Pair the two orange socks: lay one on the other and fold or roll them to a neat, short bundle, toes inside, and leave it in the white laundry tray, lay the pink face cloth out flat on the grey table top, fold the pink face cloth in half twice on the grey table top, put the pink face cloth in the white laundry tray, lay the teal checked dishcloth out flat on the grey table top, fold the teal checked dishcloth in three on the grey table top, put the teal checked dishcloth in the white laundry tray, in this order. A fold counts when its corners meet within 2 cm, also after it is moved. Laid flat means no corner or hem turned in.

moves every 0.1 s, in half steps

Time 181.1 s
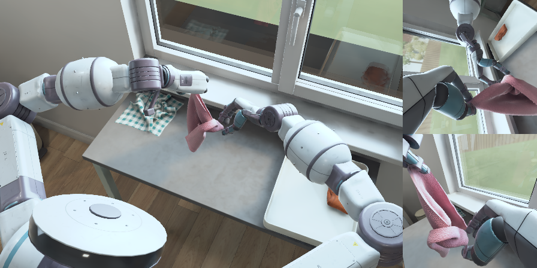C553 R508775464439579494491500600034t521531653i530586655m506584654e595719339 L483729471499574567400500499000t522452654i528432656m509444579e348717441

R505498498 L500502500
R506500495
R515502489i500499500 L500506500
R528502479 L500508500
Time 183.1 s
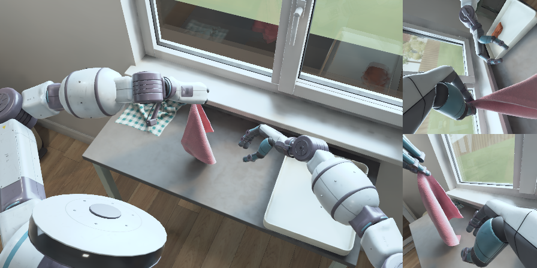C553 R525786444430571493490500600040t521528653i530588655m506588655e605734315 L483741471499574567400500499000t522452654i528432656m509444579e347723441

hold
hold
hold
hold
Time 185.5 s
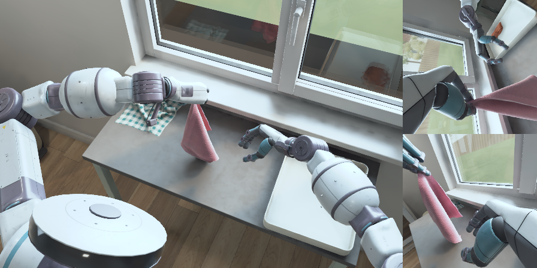C553 R526786444430571493490500600040t521528653i530588655m506588655e605734315 L483741471499574567400500499000t522452654i528432656m509444579e347723441

hold
hold
hold
hold
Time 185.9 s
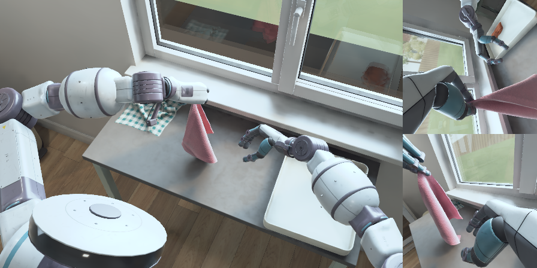C553 R526786444430571493490500600040t521528653i530588655m506588655e605734315 L483741471499574567400500499000t522452654i528432656m509444579e347723441

hold
hold
hold
hold
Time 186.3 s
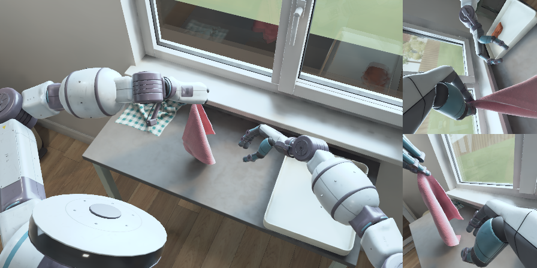C553 R526786444430571493490500600040t521528653i530588655m506588655e605734315 L483741471499574567400500499000t522452654i528432656m509444579e347723441

hold
hold
hold
hold
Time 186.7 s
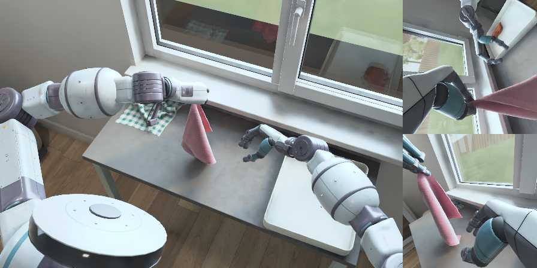C553 R526786444430571493490500600040t521528653i530588655m506588655e605734315 L483741471499574567400500499000t522452654i528432656m509444579e347723441

hold
hold
hold
hold
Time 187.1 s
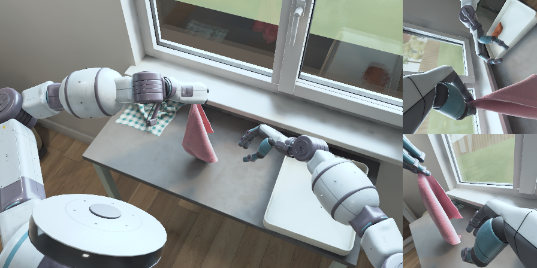C553 R526786444430571493490500600040t521528653i530588655m506588655e605734315 L483741471499574567400500499000t522452654i528432656m509444579e347723441

hold
hold
hold
hold
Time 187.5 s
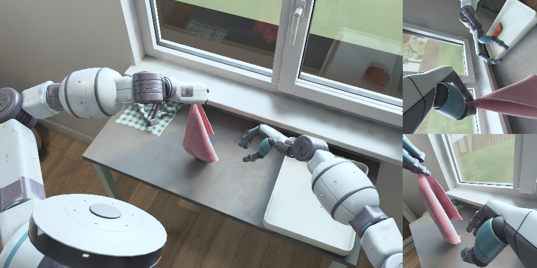C553 R526786444430571493490500600040t521528653i530588655m506588655e605734315 L483741471499574567400500499000t522452654i528432656m509444579e347723441

hold
hold
hold
hold
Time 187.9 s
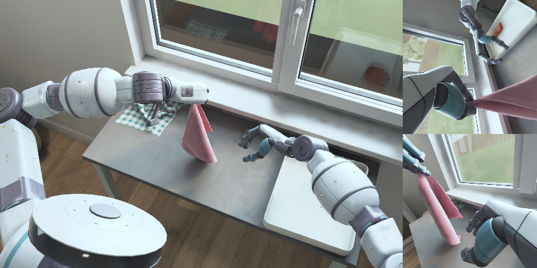C553 R526786444430571493490500600040t521528653i530588655m506588655e605734315 L483741471499574567400500499000t522452654i528432656m509444579e347723441

hold
hold
hold
hold
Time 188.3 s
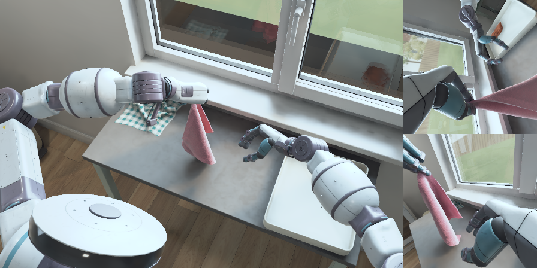C553 R526786444430571493490500600040t521528653i530588655m506588655e605734315 L483741471499574567400500499000t522452654i528432656m509444579e347723441

hold
hold
hold
hold
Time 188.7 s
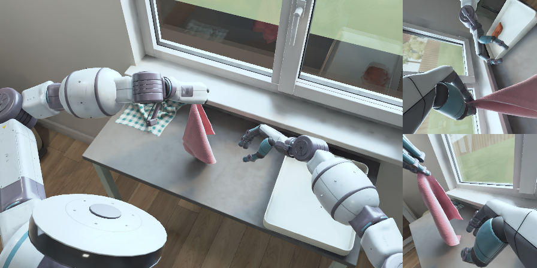C553 R526786444430571493490500600040t521528653i530588655m506588655e605734315 L483741471499574567400500499000t522452654i528432656m509444579e347723441

hold
hold
hold
hold
